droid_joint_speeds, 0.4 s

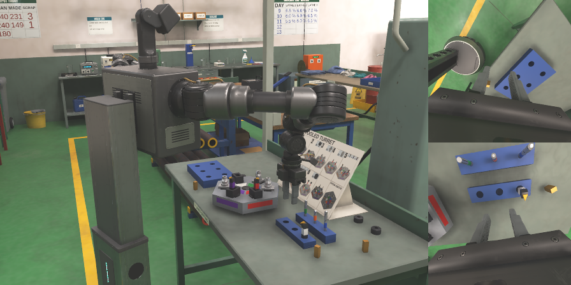R joints 95 60 -120 127 -67 -13 -12, 368 -377 150, -1 1 -100, -25 -97 -1, 40. L joints 108 63 -117 127 -76 0 -113, 396 401 232, 0 0 -100, 100 9 0, 40. Torso joints 901. Base. Camera -721 -1260 751, 62 74 -27, 76 -65 -2

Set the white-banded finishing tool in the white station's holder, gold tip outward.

[-0.10, 0.26, -0.08, -0.33, 0.17, 0.00, -0.40, 0.64, -0.01, 0.00, 0.00, -0.02, 0.01, 0.00, -0.02, 0.64, 0.001, 0.000, 0.000, 0.000]
